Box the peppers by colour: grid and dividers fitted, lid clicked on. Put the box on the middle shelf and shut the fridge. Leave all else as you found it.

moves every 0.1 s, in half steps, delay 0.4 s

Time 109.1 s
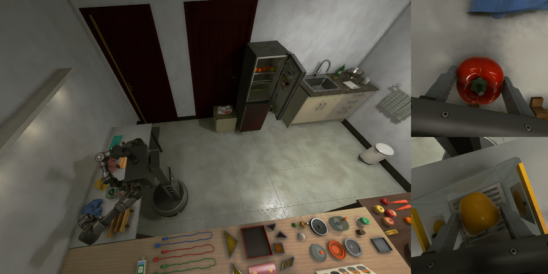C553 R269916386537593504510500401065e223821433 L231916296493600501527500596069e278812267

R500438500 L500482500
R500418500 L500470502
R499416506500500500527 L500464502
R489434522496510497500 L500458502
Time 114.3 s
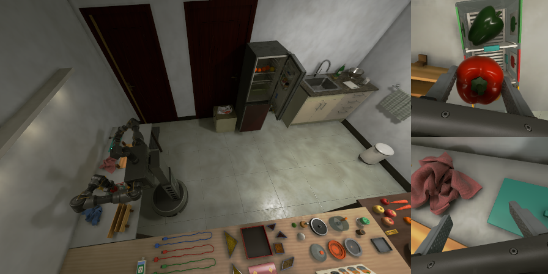C553 R176901519447572456441506581092e270820552 L242883372493600500508500600068e249790317

R454504577506538501500 L503516506
R462504563506532499500 L500516500
R474502546504524499500 L500514498
R485500526 L500508500
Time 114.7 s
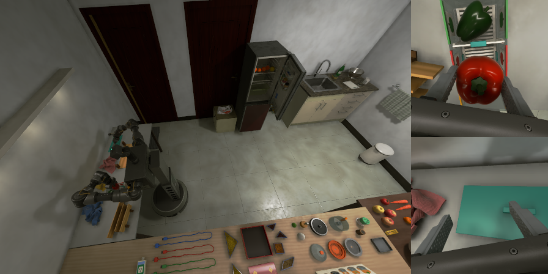C553 R167902534438574472463504593092e266822550 L244883379493600500506501600068e247790324

hold
hold
hold
hold
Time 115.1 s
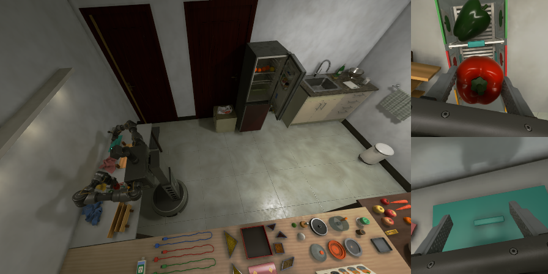C553 R158903550434574492489501599092e260824546 L244887380493600500506501600068e246793325

hold
hold
R500498498
hold
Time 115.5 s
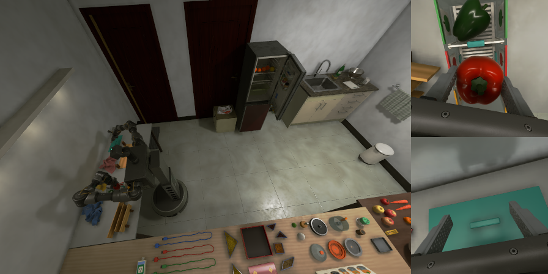C553 R157903551433574493491500600092e260824546 L244887380493600500506501600068e246793326

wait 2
L502510498500498500500
L503526496
L503542496
L500552498
L500556500
L500552500
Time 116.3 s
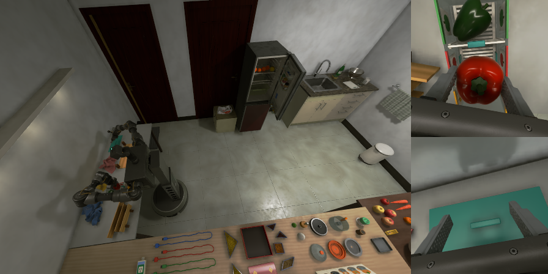C553 R157903551433574493490500600092e260824546 L244889380493600500505501600068e246794325

L502544500
L500536498
L502532498
L500530500
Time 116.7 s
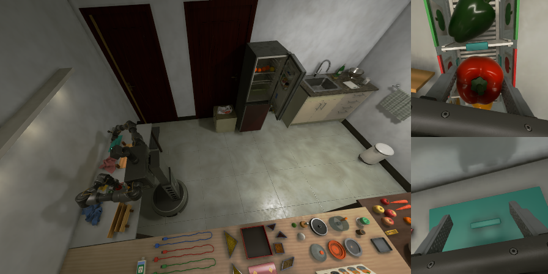C553 R157903551433574493490500600092e260824546 L244898380493600500505501600068e245802326

L502530500
L500528500
L500522500
hold
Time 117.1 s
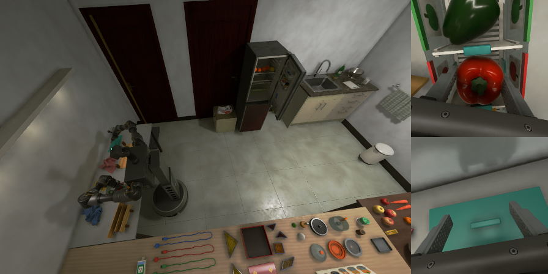C553 R157903551433574493490500600092e260824546 L244907380493600500505501600068e244810327

L502502500
hold
hold
L500498500500500500507
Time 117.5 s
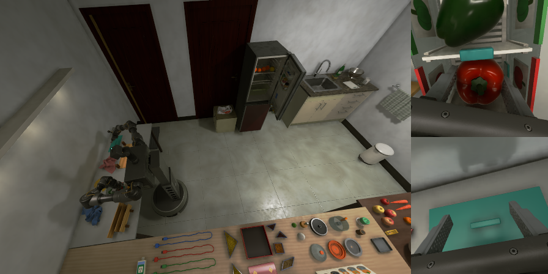C553 R157903551433574493490500600092e260824546 L244913380493600500505501600068e244815327

hold
hold
hold
hold
hold
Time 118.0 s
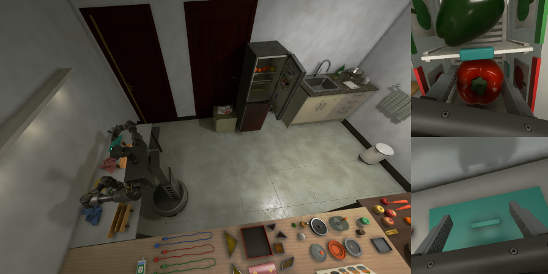C553 R157903551433574493490500600092e260824546 L244913380493600500505501600068e244815327

R502524502500502500493
R504548501
R504560501
R503554504
R502544502
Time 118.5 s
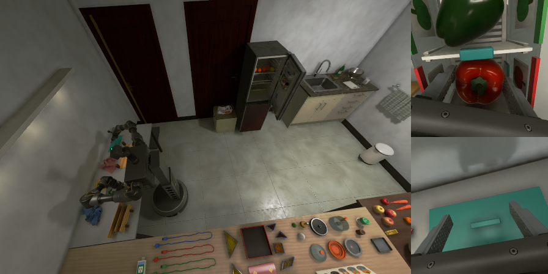C553 R157903551433574494491500600092e260824546 L244913380493600500505501600075e244815327

R502532500
R502526498
R500524500
R500516500
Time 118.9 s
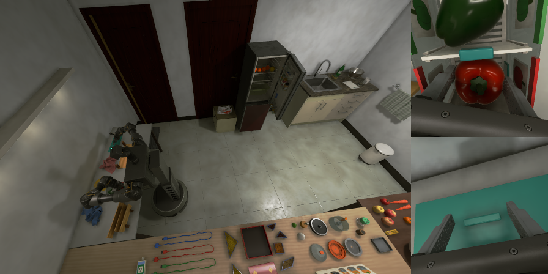C553 R158914551433574494491500600085e257830543 L244913380493600500505501600075e244815327

hold
hold
R502500500502500500460
R500500500500500500460
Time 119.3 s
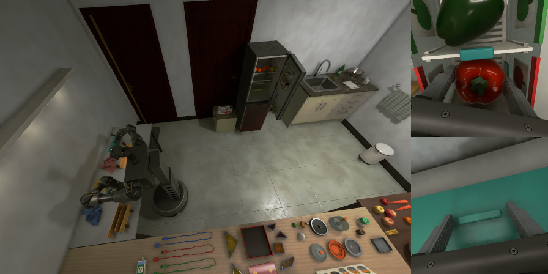C553 R158921552433574494491500600085e256834541 L244913380493600500505501600075e244815327

R500498500500500500460
R500498500500500500460
R500498500500500500490
R500500500500500500490
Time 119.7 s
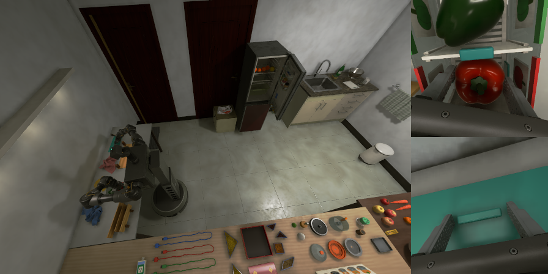C553 R158921551433574494491500600078e256835541 L244913380493600500505501600075e244815327

R500498498500500500490
hold
hold
hold
hold
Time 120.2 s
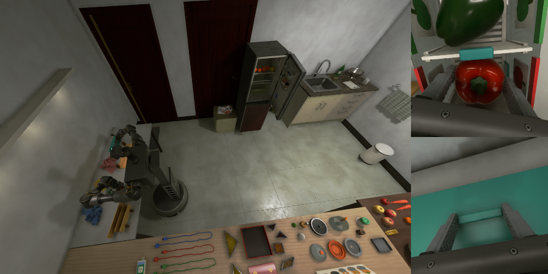C553 R158921552433574494491500600069e256835541 L244913380493600500505501600075e244815327

hold
hold
R500498502
hold
R502498500
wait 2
R500468500 L500486500
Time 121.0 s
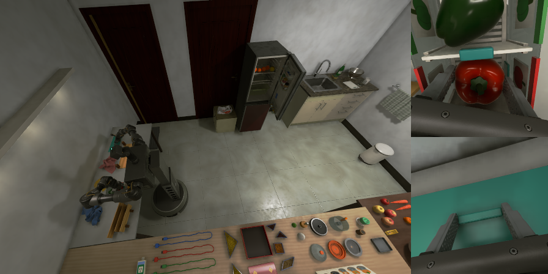C553 R158921552433574494491500600069e255835541 L244913380493600500505501600075e244815327

R500436500 L500472500
R500406500 L502460498
R505394493 L502454498
R513398472500494500500e534442530 L502452498
